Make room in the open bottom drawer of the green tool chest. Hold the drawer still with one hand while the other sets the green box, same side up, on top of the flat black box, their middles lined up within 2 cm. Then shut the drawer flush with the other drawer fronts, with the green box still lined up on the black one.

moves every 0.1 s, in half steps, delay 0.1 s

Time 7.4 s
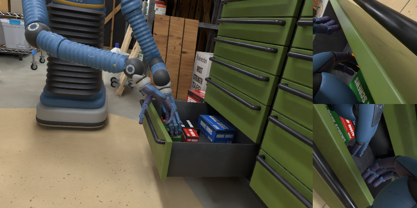C519 R509600478508591460598500519093t515487642i523596643m506595642r490596637e368534528 L529619514523595519470488595116t515533635i523382639m506382639r490381633e508568648

R500518500i500489500m500489500r500489500e501496496 L503518503t500491504i500510503m500510503r500510504
Rt500504500i500489500m500489500r500489500 Lt500491503i500511502m500511501r500511503
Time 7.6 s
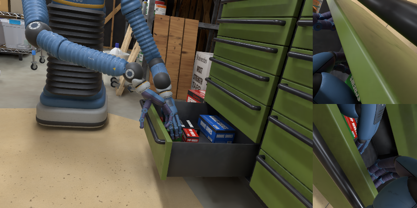C519 R509604478508591460598500519079t515494642i523589643m506588642r490589637e369533528 L530622515523595519470488595116t515528638i523385640m506386641r490384635e507568649

Rt500506499i500489500m500489500r500489500 Lt500492503i500499500m500499500r500511501
R498504499t500509499i500501499m500501499r500501500 Lr500511500
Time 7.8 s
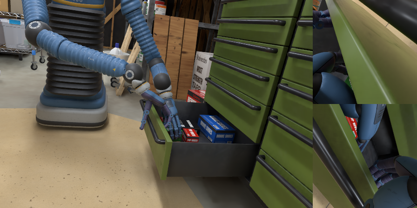C519 R509604478508591460598500520077t515492645i523584643m506584642r490584637e369533528 L530622515523595519470488595116t515526639i523390642m506390642r490389637e507568649

Rt500503502i500497499m500499499r500499500 Lt501499501i500505501m500503501r500501500
Rt501515504i499491498m500495498r500498499 Lt501488504i499515502m500510501r500503500
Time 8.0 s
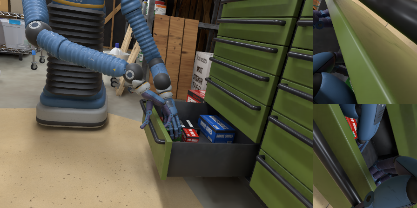C519 R510604478509591460598500520074t515493641i523582643m506582643r489582638e369533528 L530622515523595519470488595116t514525639i523389642m506389642r490395637e507568649

Rt501524505i499482497m500489498r500495499 Lt501476506i499522502m500514501r500505501
Rt501526505i499481497m500489498r500495499 L500498500t501472506i499518501
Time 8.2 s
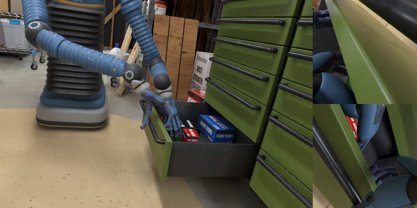C519 R509604478509591460598500520073t515495643i523583642m506583642r489583638e369533528 L530622515523595519470488595116t514526639i523394642m506394642r489395637e507568649

Rt501525504m500489498r500495499 L500488500500500500500t501468507i499522500m500514499
Rr500494499 L500470500t501469507i499523500
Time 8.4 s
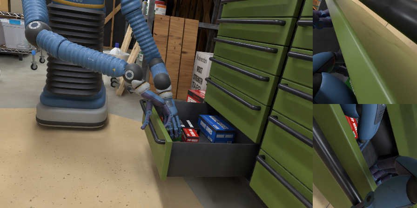C519 R509604478509591460598499520069t515498644i523582642m506582642r489583637e369533528 L530622515523595519470488595113t514523640i523395642m506395643r489396638e507568649

Rt501520502i499481497m500488498 L499448498t500472506m500515499
L502434501
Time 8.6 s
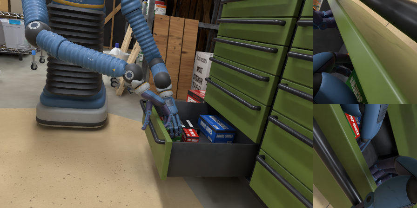C519 R509604478509591460598499520067t515500645i523582642m506582642r489582637e369533527 L530620515523595520470488595112t515522640i523395642m506395642r489395638e508568649

L509432508
R499504498 L513446515
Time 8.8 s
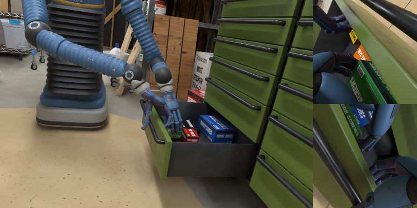C519 R509604478509591460598499520067t515500645i523581642m506582642r489582637e369533527 L530613516523595519470488595113t515523640i523396642m506395642r489396638e510567649

L513464515
L510482512
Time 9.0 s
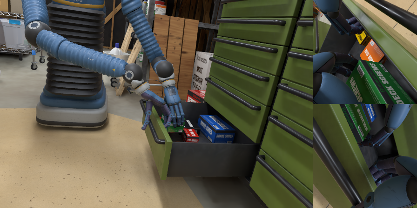C519 R509604478509591460598499520067t515500645i523581642m506582642r489582637e369533528 L532606517523595519471488595113t515523640i523396642m506395642r489396638e512565650

hold
hold
